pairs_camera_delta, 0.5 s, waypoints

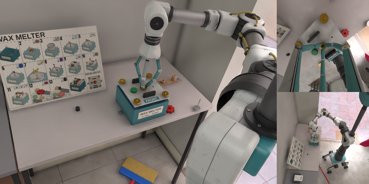R 25 -31 1013, -12 76 64, 71 52 -48, 13, tips 0 -13 200, 11 6 199, -11 6 199. Base. Camera 753, 13 -76 -64

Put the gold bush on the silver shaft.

position x=-2 y=+11 z=+9 rotation rx=-0.1 ry=+0.0 rz=+0.0 grip=-1 thumb thumb_x=+0 thumb_y=+1 thumb_z=+0 index index_x=+0 index_y=+0 index_z=+0 middle middle_x=+1 middle_y=+0 middle_z=+0 | base forward=+0 left=+0 turn_left=+0.0
